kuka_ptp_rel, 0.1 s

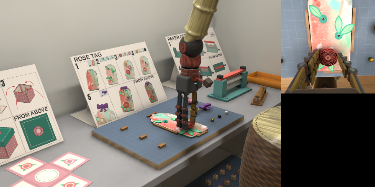R joints 4 13 39 106 1 21 -7, 477 -26 63, 0 0 -100, 5 -100 0, 49. Torso joints 259. Camera -247 859 582, 70 -63 -34, -67 -74 -1

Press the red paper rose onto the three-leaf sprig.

PTP_REL {A1 -0.02, A2 0.00, A3 0.11, A4 0.08, A5 0.01, A6 -0.19, A7 0.01}
GRIP(39.1)
